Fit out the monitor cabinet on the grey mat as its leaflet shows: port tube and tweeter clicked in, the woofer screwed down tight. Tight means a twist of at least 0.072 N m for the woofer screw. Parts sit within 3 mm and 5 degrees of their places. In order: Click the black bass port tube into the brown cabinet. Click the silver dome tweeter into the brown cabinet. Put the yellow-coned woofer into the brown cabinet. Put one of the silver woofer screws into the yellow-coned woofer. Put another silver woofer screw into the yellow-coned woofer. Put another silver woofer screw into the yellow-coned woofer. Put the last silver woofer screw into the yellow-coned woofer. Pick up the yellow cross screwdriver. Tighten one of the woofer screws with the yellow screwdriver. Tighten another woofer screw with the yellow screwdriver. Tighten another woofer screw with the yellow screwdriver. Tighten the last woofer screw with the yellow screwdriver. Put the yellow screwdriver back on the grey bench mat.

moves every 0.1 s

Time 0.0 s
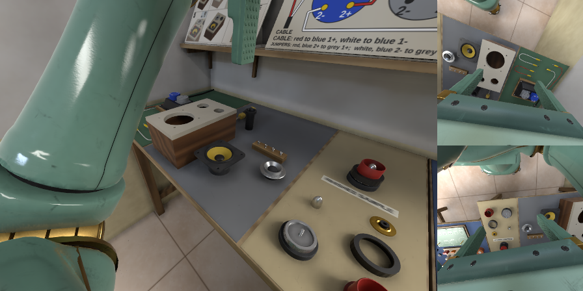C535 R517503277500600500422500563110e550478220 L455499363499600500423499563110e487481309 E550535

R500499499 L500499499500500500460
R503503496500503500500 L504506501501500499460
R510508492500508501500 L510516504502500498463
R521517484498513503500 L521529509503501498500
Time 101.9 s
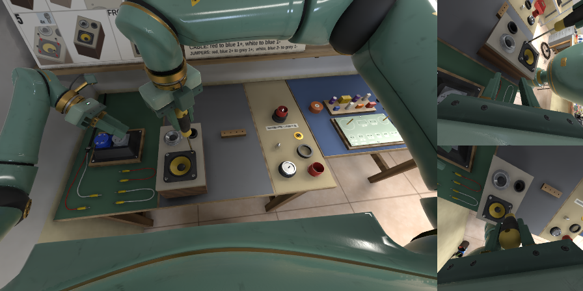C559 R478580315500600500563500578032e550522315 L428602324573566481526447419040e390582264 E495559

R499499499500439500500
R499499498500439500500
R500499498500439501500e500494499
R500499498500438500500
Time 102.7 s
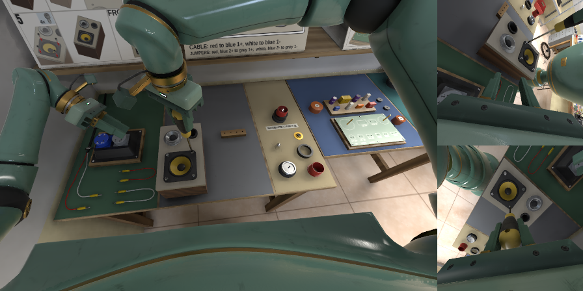C559 R478580313500600500410500545032e550514314 L428602324573566481526447419040e390582264 E495559

R501502499500447500500
R501502499500486500500
R500502500500529500500
R499501500500551500500e500509502
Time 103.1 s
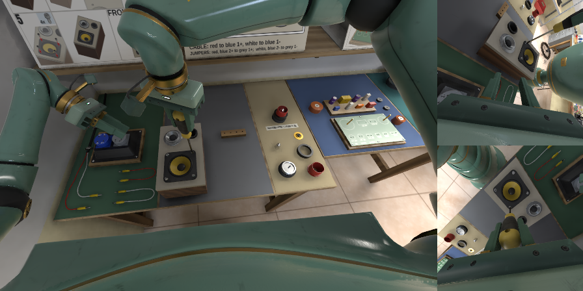C559 R478581313500600500410500543031e550513314 L428602324573566481526447419040e390582264 E495559

R499501501500556500500
R499500501500557500500
R500500501500556500500
R500500501500556500500
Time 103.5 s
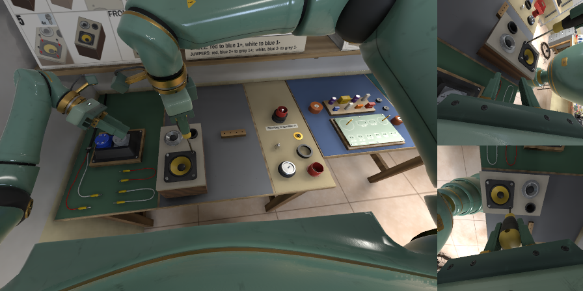C559 R477582314500600500460500592031e549517315 L428603324573566481526447419040e391582264 E495559

R501500501500556500500e503513503
R501500501500557500500
R501500501500557500500
R502500501500556500500
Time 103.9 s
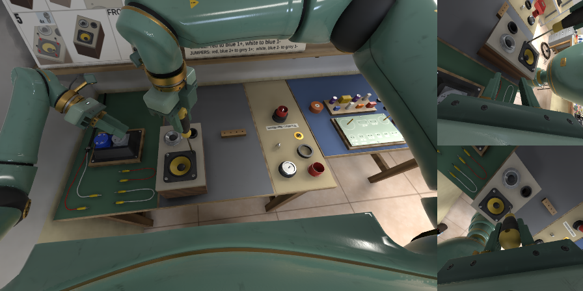C559 R478581314500600500550500587031e550521315 L428602324573566481526447419040e390582264 E495559

R502500500500556500500
R502500500500556500500
R502500500500556500500
R502500499500556500500
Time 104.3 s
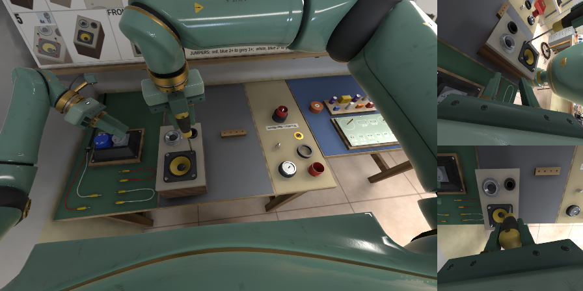C559 R478581315500600500597500523031e551525316 L428602324573566481526447419040e390582264 E495559

R501500499500556500500e500515501
R501500499499556500500
R501500499499556500500
R501500498499556500500
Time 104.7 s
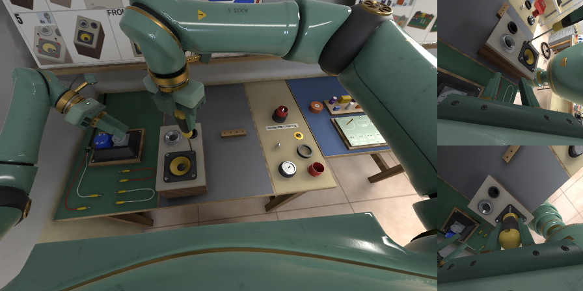C559 R479581315500600500583500444031e551531316 L428602324573566481526447419040e390582264 E495559

R501500497500557500500
R500500497500557500500
R500500498499556501500e498519499
R500500498499556501500
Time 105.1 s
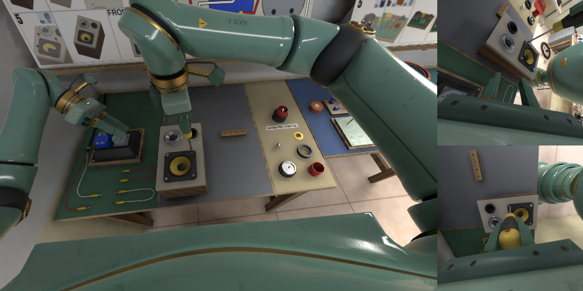C559 R479581314501600500515500401031e550537316 L428602324573566481526447419040e390582264 E495559

R500500498499552501500
R499500498499533501500
R499500499
R499500499500502501500
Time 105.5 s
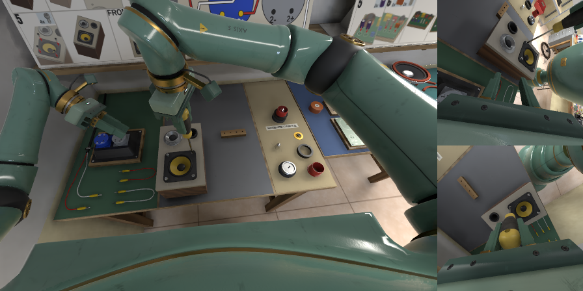C559 R479581314501600500476500403031e549541315 L428602324573566481526447419040e390582264 E495559

hold
hold
R500498499
R500496499499495501500
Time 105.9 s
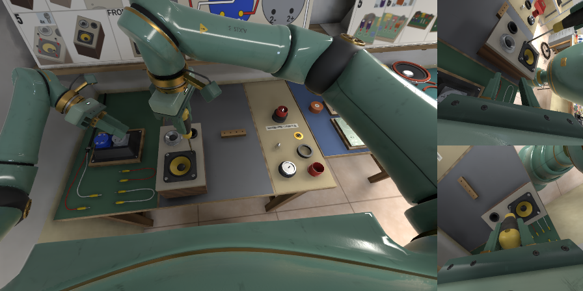C559 R479581314500600500476500403031e549541315 L428602324573566481526447419040e390582264 E495559

R500496500499475501500
R500497501500453500500
R501499501500441500500
R501499501500439500500
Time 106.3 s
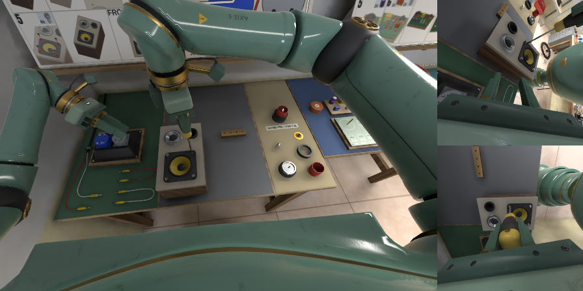C559 R479580314500600499543499410031e550535316 L428602324573566481526447419040e390582264 E495559

R500499502500439500500e501487500
R499499502500439500500
R499499501500439501500
R499499500500439501500
